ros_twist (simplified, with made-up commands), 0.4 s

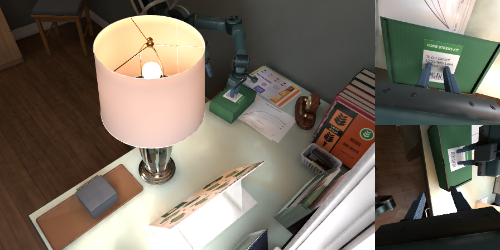R 388 33 160, 51 2 -86, 86 3 51, 57. L 545 91 88, 0 -1 -100, -2 -100 1, 28. Base. Camera 1081 -970 1136, -41 52 -75, 75 66 5

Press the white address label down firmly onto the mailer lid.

right_twist: {linear: {x: 0.000, y: 0.000, z: 0.000}, angular: {x: 0.00, y: 0.00, z: 0.00}}
right_gripper: {position: 0.057}
left_twist: {linear: {x: -0.075, y: -0.004, z: -0.003}, angular: {x: 0.00, y: 0.00, z: 0.00}}
left_gripper: {position: 0.028}
cmd_vel: {linear: {x: 0.000, y: 0.000}, angular: {z: 0.000}}
